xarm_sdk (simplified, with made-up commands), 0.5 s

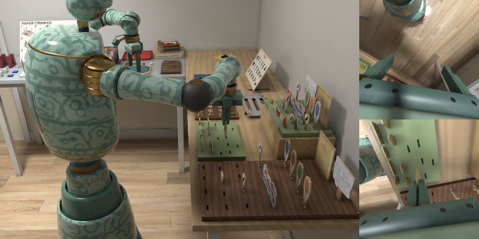R 514 -283 124, -1 -1 -100, 91 -42 0, 3. L 319 222 220, 0 0 -100, 0 100 0, 110. Base. Camera -122 -1271 748, 36 81 -47, 91 -42 -2
right.set_servo_cartesian([514.1, -283.4, 123.8, -179.8, 0.6, 64.9])
right.set_gripper_position(21)
left.set_servo_cartesian([319.4, 221.6, 220.3, 179.9, 0.0, -180.0])
left.set_gripper_position(850)
base.move(0.0, 0.0, 0.0)

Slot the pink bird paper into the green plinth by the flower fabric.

right.set_servo_cartesian([556.4, -163.9, 104.1, -180.0, 0.4, 65.0])
right.set_gripper_position(0)
left.set_servo_cartesian([319.4, 221.7, 220.5, 180.0, 0.0, -180.0])
